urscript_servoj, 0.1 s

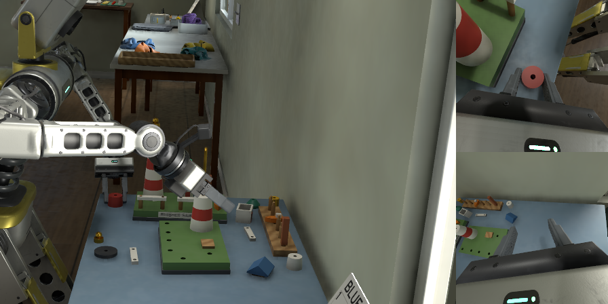R joints 52 97 -54 120 -93 36 7, 462 -366 252, 72 26 -64, 34 -94 0, 64. L joints 78 96 -131 128 -76 27 -77, 215 253 18, 10 -61 -79, -99 -16 0, 42. Torso joints 392. Base. Camera 347 -1670 728, 9 96 -28, 100 -8 6
servoj([0.9010, 1.6926, -0.9482, 2.0902, -1.6203, 0.6251, 0.1249]) # right
rq_move(107) # right
servoj([1.3700, 1.6737, -2.2821, 2.2289, -1.3319, 0.4786, -1.3484]) # left
rq_move(158) # left
set_torso([0.392])
set_base([0.000, 0.000, 0.0000])

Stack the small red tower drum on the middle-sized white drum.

servoj([0.9010, 1.6938, -0.9487, 2.0905, -1.6193, 0.6240, 0.1241]) # right
servoj([1.3782, 1.7086, -2.2483, 2.2564, -1.3437, 0.5293, -1.3323]) # left
rq_move(180) # left
set_base([0.000, 0.000, 0.0003])
